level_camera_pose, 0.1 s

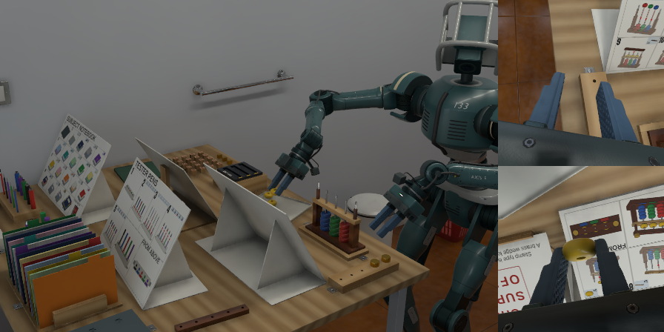R 82 870 1888, -59 71 -38, 54 0 -84, 30. L 338 796 1477, -69 70 -19, -28 -1 96, 35. Base. Camera 994, 0 38 92, 100 1 0
R520718722441571462554500416030 L585699619431570481472499596035 B500500500

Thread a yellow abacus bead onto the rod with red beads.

R529710714442571460557500418025
